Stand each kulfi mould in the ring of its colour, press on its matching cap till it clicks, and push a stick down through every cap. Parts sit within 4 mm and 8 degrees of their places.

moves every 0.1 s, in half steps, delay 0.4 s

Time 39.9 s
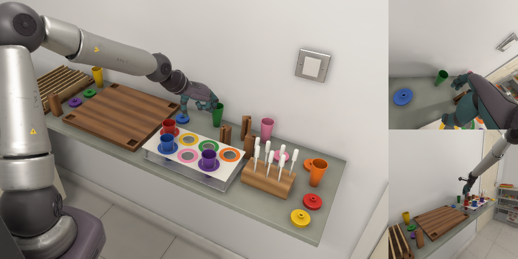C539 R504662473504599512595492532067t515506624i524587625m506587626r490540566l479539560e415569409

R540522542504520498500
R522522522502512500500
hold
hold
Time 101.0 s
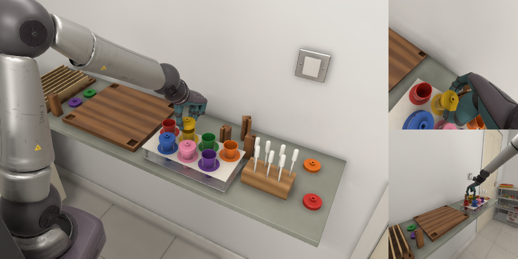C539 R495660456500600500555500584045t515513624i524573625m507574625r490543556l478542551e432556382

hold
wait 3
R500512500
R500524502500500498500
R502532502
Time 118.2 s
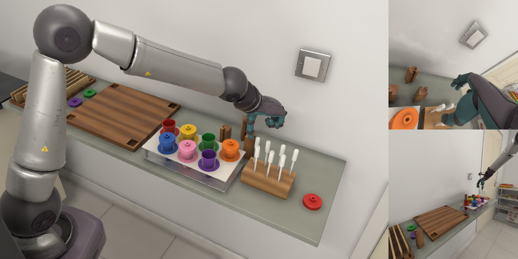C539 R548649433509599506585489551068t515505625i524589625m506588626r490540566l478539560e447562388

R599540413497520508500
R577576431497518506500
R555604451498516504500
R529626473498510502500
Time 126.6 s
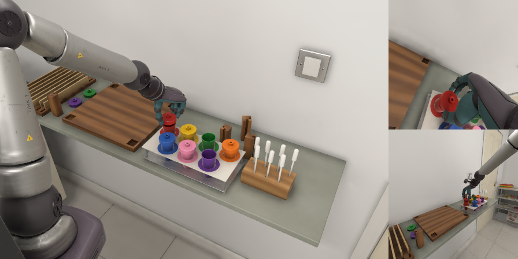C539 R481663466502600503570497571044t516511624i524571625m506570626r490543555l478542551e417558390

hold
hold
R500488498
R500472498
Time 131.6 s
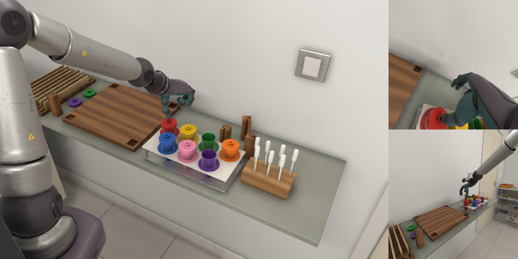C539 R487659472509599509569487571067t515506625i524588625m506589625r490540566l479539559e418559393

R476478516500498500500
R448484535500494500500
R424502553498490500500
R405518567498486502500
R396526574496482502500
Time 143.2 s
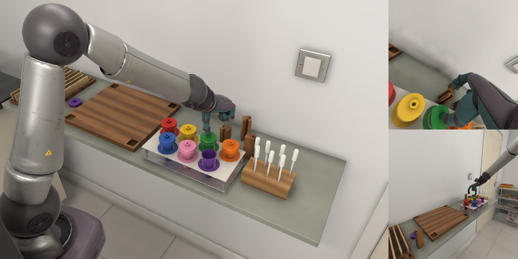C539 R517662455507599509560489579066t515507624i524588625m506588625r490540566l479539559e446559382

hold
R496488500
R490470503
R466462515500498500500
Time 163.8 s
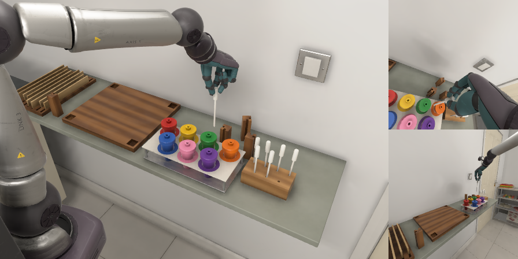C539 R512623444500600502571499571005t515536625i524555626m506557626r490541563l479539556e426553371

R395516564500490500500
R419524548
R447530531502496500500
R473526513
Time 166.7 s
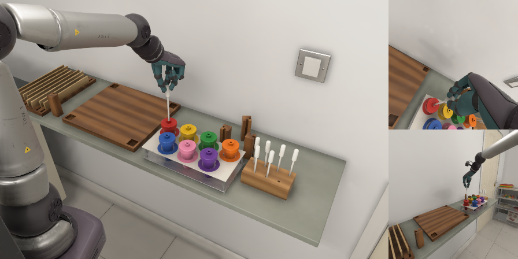C539 R480635465500600497561502579005t515536625i524555626m506557626r490541563l479539556e422553372

R500530496
R500554498
R500570498
R498580498
R498580498
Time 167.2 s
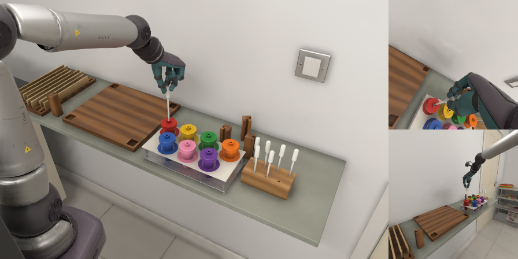C539 R480636465500600497561502579005t515536625i524555626m506557626r490541563l479539556e422553372

R500566498
R500550496
R502528496
R500514496
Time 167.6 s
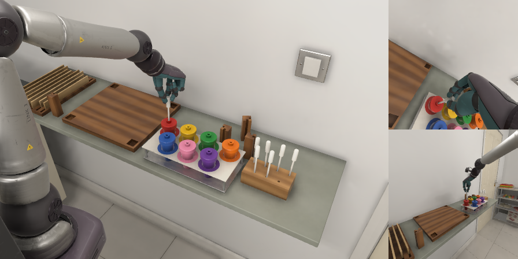C539 R480647465500600497561503579005t515536625i524555626m506557626r490541563l479539556e423554377

hold
hold
Rt501503499
Rt500501500i500499500m500499500
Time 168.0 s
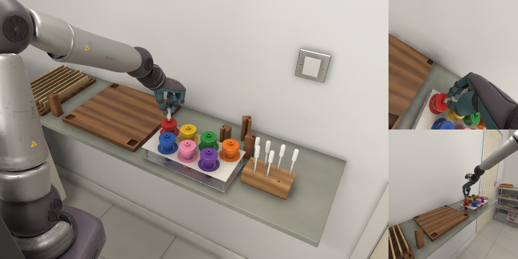C539 R480656465500600497561503579005t515536625i524555626m506557626r490541563l479539556e424555382

Rt500499500i500501500m500501500
Rt500497500i500504500m500504500
Rt500495500i500506500m500506500
Rt500490500i500514500m500511500r500500502l500500501
Rt500493500i500510500m500507500l500500502
Ri500505500m500503500
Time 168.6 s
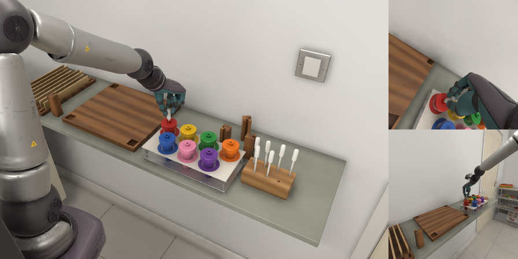C539 R480657465500600497561502579006t515535625i524555626m506557625r490541563l479539556e424555382

Rt500500499r500500502l500500502
hold
R500494498r500499501
R500478498
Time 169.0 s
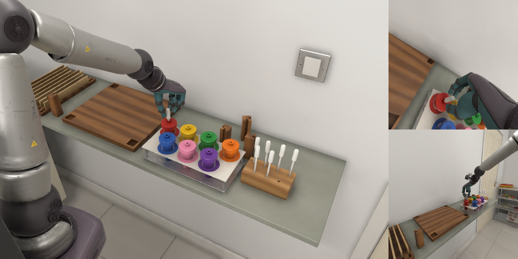C539 R480657465500600497561503579025t515527625i524567626m506567625r490541564l479539557e424555382

R504460496
R521446486500502500500
R545442474500504500500
R574458459502510500500
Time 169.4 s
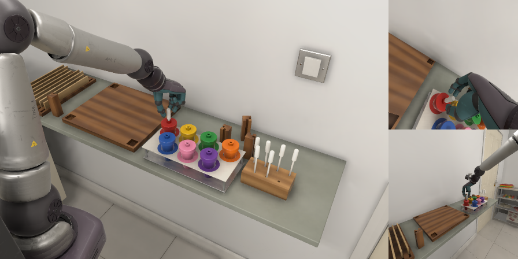C539 R480657465500600497561502579025t515527624i524567626m506567625r490541566l479539559e424555382

R598478449502514500500
R610496443502518500500
R617502439500520500500
R617504439500522500500
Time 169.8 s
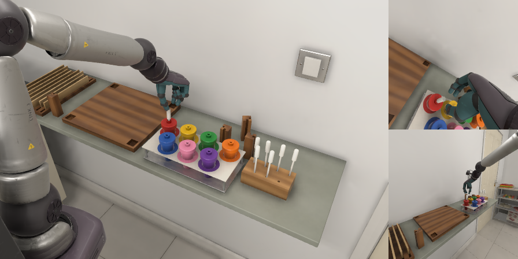C539 R484648463500600497563502578025t515527624i524567626m506567625r490540566l479539559e424554378

R617502437502522498500
R617502437502522498500
R617502437502524498500
R617502439502522498500e545518529
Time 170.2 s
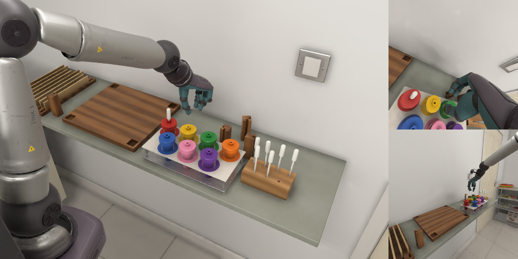C539 R500647455499600498569502572025t515527624i524567626m506567625r490540566l479539559e428555378

R617502439502522498500e550520527
R612502441502518498500
R604506444500516500500
R579516458
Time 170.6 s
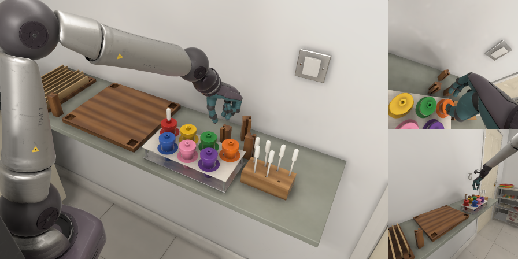C539 R522648444499600499579501561025t515527624i524567626m506567625r490540566l479539559e435556381

R551524471500506500500
R526522484
hold
R502502496500502498500
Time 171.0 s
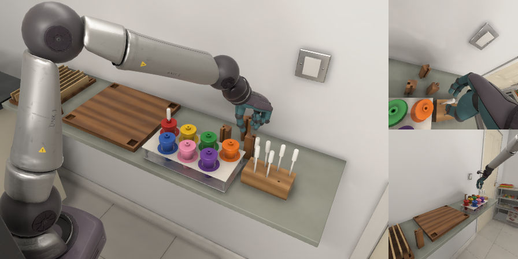C539 R540648435499600500585501553025t515527624i524567626m506567625r490540566l479539559e444560385

hold
hold
hold
R494514497t500504501i500493500m500495500
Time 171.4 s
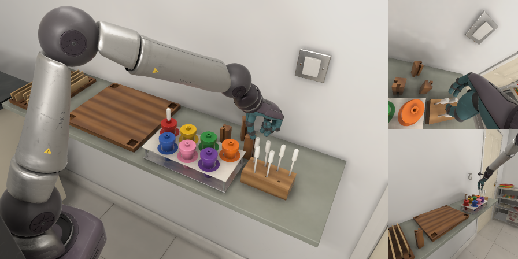C539 R545652432499600500586501551025t515527624i524567626m506567625r490540566l479539559e449562386

R492526499502500500500
R492534499t500505500i500493499m500495500
R496528498t500506500i500493500m500495500
R498516498t500506500i500494500m500495500
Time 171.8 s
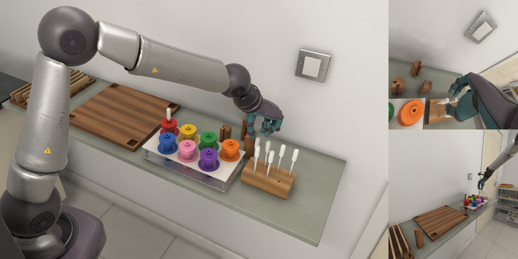C539 R545652432500600500586500551025t515527624i524566626m506567625r490540566l479539559e449562387

Rt500505500i500494500m500495500
R498502498t500506500i500494500m500494500
Rt500504499i499497499m500499499
Rm500499499r500500499l500500499
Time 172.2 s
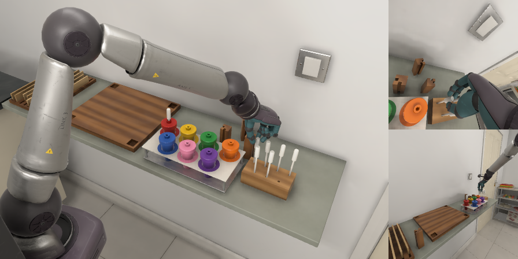C539 R545657432500600500586500551010t515533625i524557626m506560626r490540566l479539559e450563387

R498498498r500501498l500500498
R498478498m500498499
R498454498r500501498l500500498
R498428498
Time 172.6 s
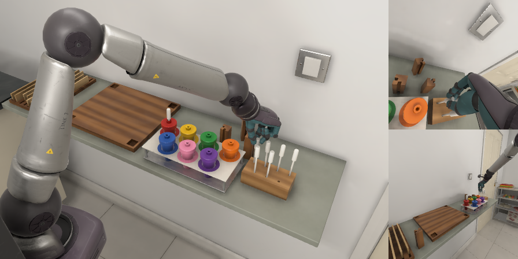C539 R545657432500600500586500551005t515536625i524553626m506557626r490540566l479539559e451563387

R494410499
R478396502500498500500
R455390508500494500500
R420404514498488500500
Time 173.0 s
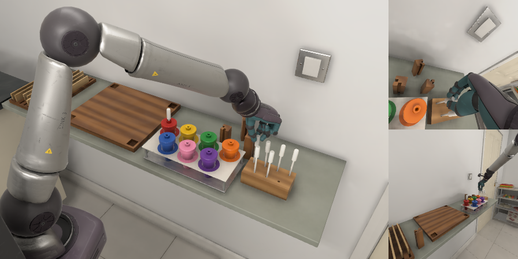C539 R545653432500600500586500551005t515536625i524554626m506557625r490541563l479539557e450562387

R394430520498484498500
R373458523498480498500
R365476527498478500500
R361486526498476500500
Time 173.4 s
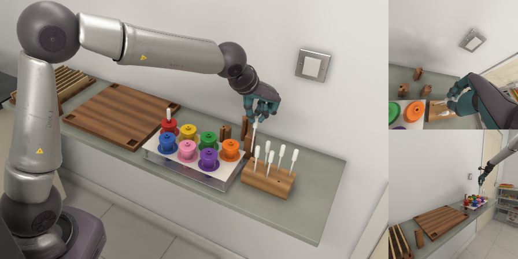C539 R540637433500600500585500553005t515536625i524554626m506557625r490541563l478539557e443559383

R360490528498476500500
R360492528498476500500
R361492526498476500500
R363492526498478500500
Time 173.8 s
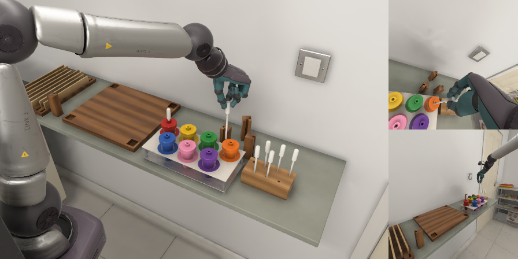C539 R520629437501600499579500562005t515536625i524554626m506557625r490541563l478539557e430554374

R371494523498482500500
R400508520500486500500
R432520513
R463522506
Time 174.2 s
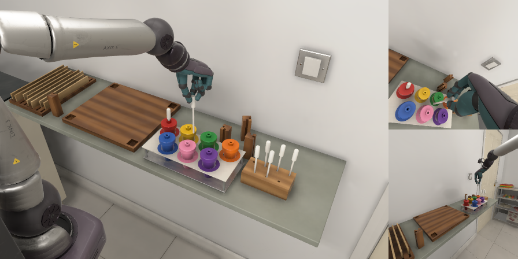C539 R497628442502600498569500572005t515536625i524554626m506557625r490541563l478539557e421552361

hold
hold
hold
hold
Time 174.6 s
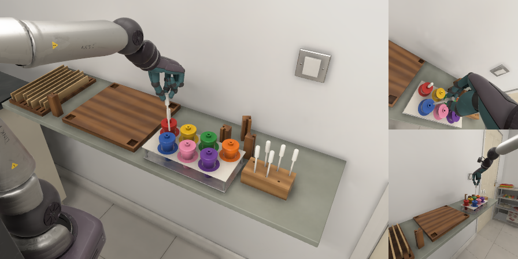C539 R480630446503600498564500577005t515536625i524554626m506557625r490541563l478539557e418552353

R502504502496500502500
R504508504492500503500
R504510504
R504508504
R502510500498500500500
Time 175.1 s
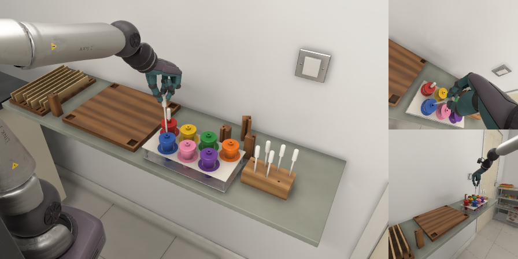C539 R479631446502600498564500577005t515536625i524554626m506557625r490541563l478539557e418552352

R500510498
R500514498
R500514498
R500512498t501504498i500499499r500500499
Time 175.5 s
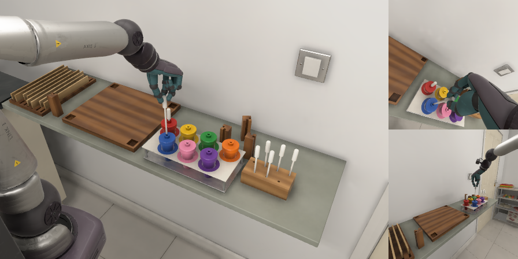C539 R480632447501600495564504577005t515536625i524554626m506557625r490541563l478539557e419552355

hold
hold
hold
hold
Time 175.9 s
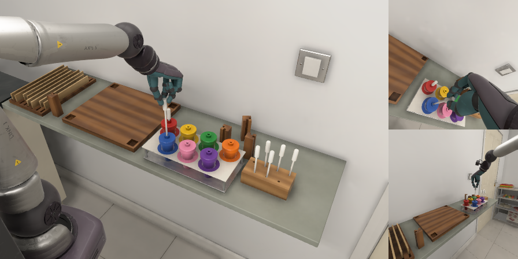C539 R480634447501600494564504577005t515536625i524554626m506557625r490541563l478539557e419552356

R502514498
R502532496502500498500
R502558496504500496500
R500574496
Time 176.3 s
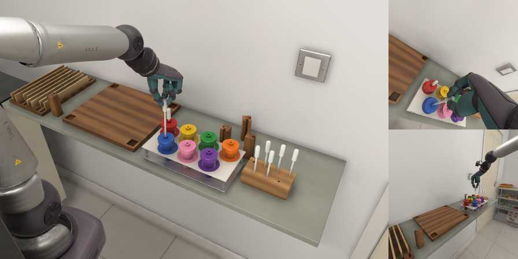C539 R480635447501600494564504577005t515536624i524555625m506557625r490541562l478539556e419552356

R500582498
R500582498
R500570498
R500552498
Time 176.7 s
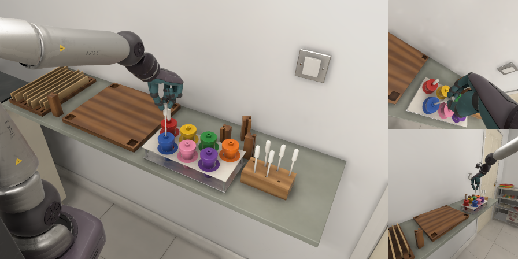C539 R480640447502600495564502577005t515536624i524555625m506557625r490541562l478539556e419552358

R500530498
R500514498
hold
hold
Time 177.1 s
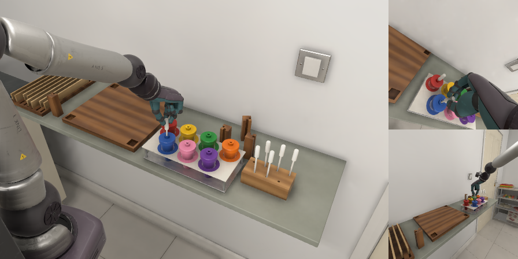C539 R480653447503600496564501577005t515536624i524555625m506557625r490541562l478539556e422552365

hold
R500498496
R500494496500500500500
R498494496503500494500
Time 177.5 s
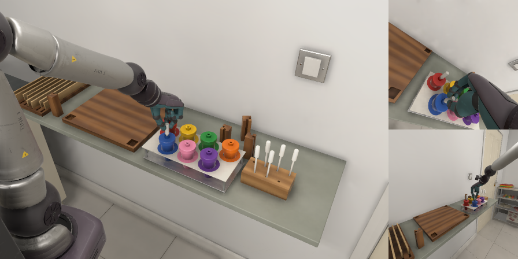C539 R480657447503600496564501577005t515536624i524554625m506557625r490541562l478539556e422552367

R494494495503500488500t500503500
hold
R496498500503500494500
R500504498
R500508498
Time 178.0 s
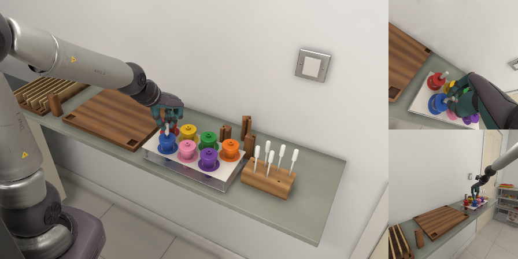C539 R480656446504600497564500577005t515536624i524554625m506557625r490541562l478539556e422552366

R500508498
hold
hold
hold
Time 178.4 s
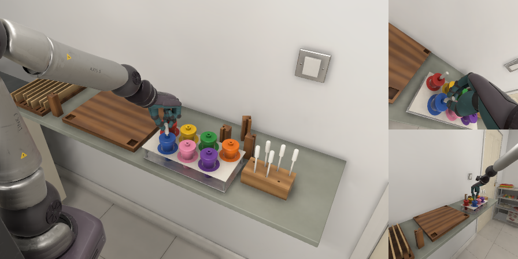C539 R479656446508600498564496577005t515536625i524554625m506557625r490541562l478539556e421552365

R500498498
R502494498
R504492500496500502500
R504494502493500505500
hold
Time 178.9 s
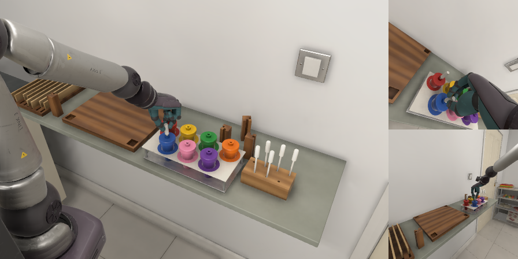C539 R479657446508600498564496577005t515536625i524554625m506557625r490541562l478539556e421552366

R502498502496498504500
R500504500
R500508498
hold
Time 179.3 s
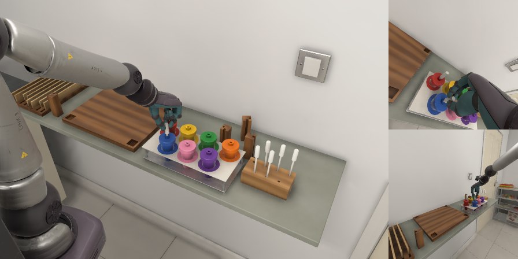C539 R480656446507600496564499577005t515536625i524554625m506557625r490541562l478539556e421552366

hold
hold
Rt500502500i500499500m500499500
Rt500499500i500500501m500500501
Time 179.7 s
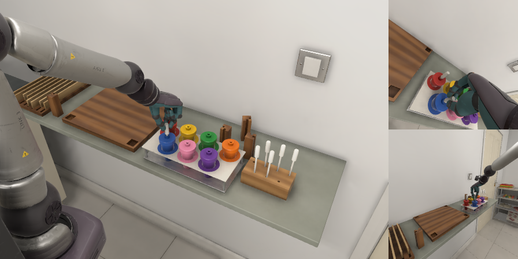C539 R480657447506600494563501578005t515536625i524554625m506557625r490541562l478539556e422552367

Rt500498500i500502500m500502500
Rt500496500i500505500m500504500
Rt500490499i500513499m500511499r500500501l500500501
Rt500493500i500511500m500508500r500500502l500500502
hold
Rr500500502
R500488498i499500500l501500501
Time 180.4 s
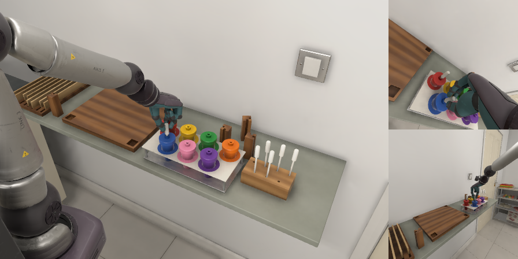C539 R480657447506600494563501578009t515534625i524556626m506559625r490541562l478539556e422552367

R500470498
R515452495500502500500r500499501
R537442490502506500500l500500501
R568448483502510500500
